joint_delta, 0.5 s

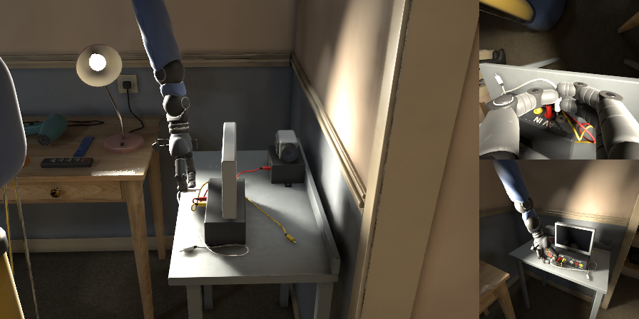R joints 134 75 118 107 2 9 148, -73 -737 47, -30 23 -93, 55 -75 -36, 0, tips 0 -13 159, 15 5 160, -15 12 160. Torso joints 879. Base. Camera -954 124 787, 55 -70 -46, -79 -62 0

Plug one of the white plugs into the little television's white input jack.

R503519510451485598526500t500508495i500494496m500493497 B500500500
